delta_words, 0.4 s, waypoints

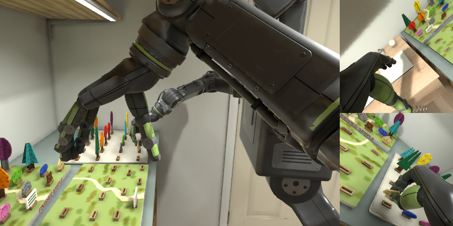R -117 353 929, -14 99 -2, -99 -14 -5, 0, tips 16 41 124, 22 54 125, 6 52 125, -10 40 61, -21 40 55. L -78 141 335, 0 100 0, 99 0 -13, 96, tips 15 12 123, 21 -106 124, 4 -106 125, -13 -107 122, -28 -104 102. Base. Camera 1282, 1 24 97, 100 -2 0

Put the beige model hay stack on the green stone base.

R right 20 up 5 near 85 cw 1t505538477i497479490m498479487r500501497l500501498 L near 1
